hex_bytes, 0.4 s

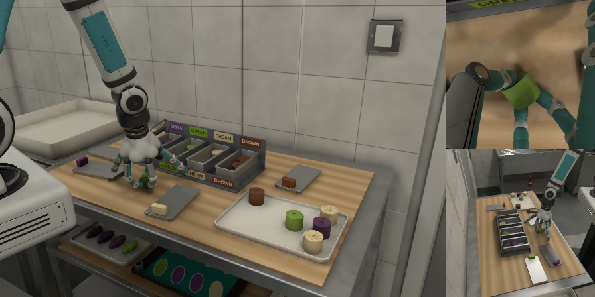R -217 456 888, 2 97 24, -6 24 -97, 32, tips 0 -21 146, 100 -32 140, 15 21 146, -14 21 146, -99 -32 140. Base. Camera 492, -1 39 92, 100 2 0

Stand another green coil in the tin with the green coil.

8007845CB7F6841740E468008008007B281E83680080080080080080084181781B800800800
